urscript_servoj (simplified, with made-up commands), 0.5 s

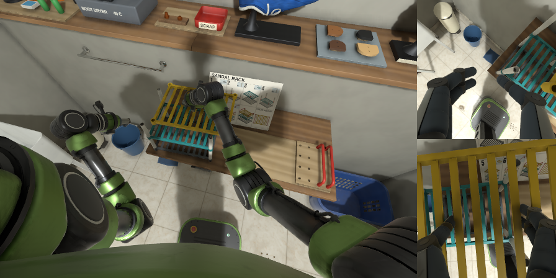R joints -33 28 86 20 -73 120, 627 134 319, 39 -4 -92, -8 -100 0, 105, tips 0 -61 145, 12 62 146, -12 60 146. L joints 44 2 126 47 -104 89, 457 454 345, 40 23 -89, 52 -86 1, 36, tips 0 27 145, 12 -26 146, -12 -26 146. Torso joints 816. Base. Camera 100 12 984, 48 7 -87, 15 -99 0
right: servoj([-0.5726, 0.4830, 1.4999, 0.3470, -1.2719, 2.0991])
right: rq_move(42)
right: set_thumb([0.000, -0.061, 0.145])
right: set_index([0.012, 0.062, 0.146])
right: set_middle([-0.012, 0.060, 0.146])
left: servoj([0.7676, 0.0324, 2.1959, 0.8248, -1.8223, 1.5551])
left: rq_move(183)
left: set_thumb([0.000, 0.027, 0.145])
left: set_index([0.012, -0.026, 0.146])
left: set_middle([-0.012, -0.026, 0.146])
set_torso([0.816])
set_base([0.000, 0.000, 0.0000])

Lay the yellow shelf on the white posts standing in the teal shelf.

right: servoj([-0.6209, 0.5395, 1.4066, 0.3279, -1.2177, 2.1228])
right: rq_move(73)
right: set_thumb([0.000, -0.031, 0.146])
right: set_index([0.012, 0.036, 0.148])
right: set_middle([-0.012, 0.036, 0.148])
left: servoj([0.7666, 0.0311, 2.1983, 0.8249, -1.8223, 1.5561])
set_base([0.000, 0.000, 0.0001])
